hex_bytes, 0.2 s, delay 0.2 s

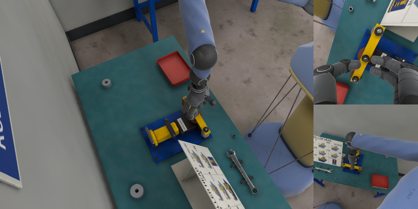R 92 1041 576, 0 100 0, -70 0 -71, 23, tips 0 -23 158, 15 22 160, -15 22 160. Base. Camera 1182, -7 86 51, 100 8 0

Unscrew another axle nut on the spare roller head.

7FB7F886E7FE8067DCDF58008208048007DC8068007E1806800800800
